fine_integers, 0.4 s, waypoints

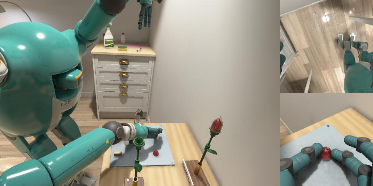R 517 12 23, 42 76 -50, 91 -34 24, 22, tips 0 -14 146, 12 35 147, -12 14 147. L 363 354 407, 0 0 -100, 0 -100 0, 126, tips 0 75 145, 12 -74 147, -12 -74 147. Base. Camera 570 -473 477, -20 85 -49, 96 27 7
51696,1242,2316,-19002,-15166,-12997,2192,0,-1429,14599,1151,3531,14678,-1151,1415,14686,36332,35395,40679,31405,15,8,12610,0,7511,14546,1152,-7409,14653,-1151,-7409,14653,0,0,0

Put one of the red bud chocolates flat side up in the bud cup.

51822,670,8823,-18623,-15918,-13774,698,0,-1260,14551,1151,3561,14683,-1152,1049,14546,36258,35389,40752,31419,-7,-6,12610,0,7511,14546,1152,-7409,14653,-1151,-7409,14653,20,-23,6
